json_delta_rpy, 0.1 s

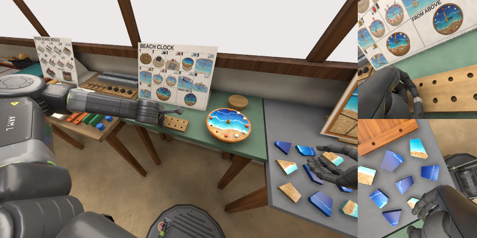R 436 -271 899, 71 34 -61, -55 -26 -79, 20, tips 15 30 125, 21 65 125, 4 65 125, -13 65 121, -27 67 109. L 470 273 794, 4 2 -100, -90 -43 -4, 2, tips 17 -34 106, 19 -57 108, 7 -44 65, -10 -41 58, -22 -41 52. Base. Camera 159 32 1250, 59 29 -76, 37 -93 -7

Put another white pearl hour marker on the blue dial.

{"left": {"position": {"x": 0.2, "y": -0.7, "z": 4.3}, "grip": 0.00}}
